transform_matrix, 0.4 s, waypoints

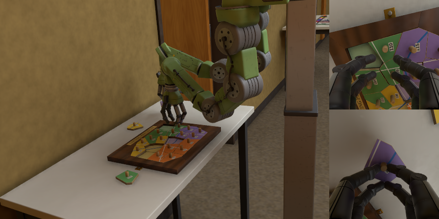R 524 -262 83, 1 0 -100, -58 -81 0, 7, tips 18 -12 147, 18 11 147, -18 6 146, -18 -6 146. L 421 -36 63, 4 -4 -100, -92 39 -6, 30, tips 18 23 147, 18 -23 147, -18 -22 147, -18 22 147. Base. Camera -129 1424 657, 35 -88 -32, -93 -34 -10
right matrix: 0.813 -0.582 0.009 0.524 -0.582 -0.813 -0.005 -0.262 0.010 -0.001 -1.000 0.083; gripper: 0.007; thumb: 0.018 -0.012 0.147; index: 0.018 0.011 0.147; middle: -0.018 0.006 0.146; ring: -0.018 -0.006 0.146
left matrix: -0.392 -0.919 0.043 0.421 -0.920 0.390 -0.044 -0.036 0.024 -0.057 -0.998 0.063; gripper: 0.030; thumb: 0.018 0.023 0.147; index: 0.018 -0.023 0.147; middle: -0.018 -0.022 0.147; ring: -0.018 0.022 0.147
base: 0.000 0.000 0.000

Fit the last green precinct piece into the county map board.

right matrix: 0.722 -0.691 0.004 0.479 -0.691 -0.722 -0.001 -0.118 0.004 -0.002 -1.000 0.082; gripper: 0.000; thumb: 0.018 -0.004 0.144; index: 0.018 -0.002 0.142; middle: -0.018 -0.002 0.142; ring: -0.018 0.002 0.142
left matrix: -0.448 -0.894 0.028 0.483 -0.894 0.447 -0.025 0.112 0.010 -0.037 -0.999 0.069; thumb: 0.018 0.024 0.147
